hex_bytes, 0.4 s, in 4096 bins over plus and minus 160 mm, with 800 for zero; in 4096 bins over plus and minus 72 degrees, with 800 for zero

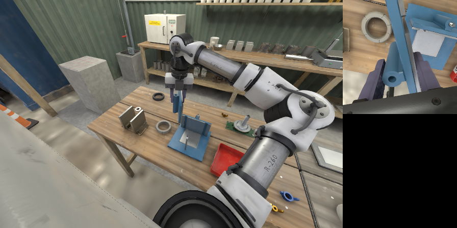R 29 324 431, -2 100 -1, 100 2 -1, 40. Base. Camera 560, 0 70 72, 100 0 0

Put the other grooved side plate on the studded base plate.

6B28C67FF7FF802623FFF800800800
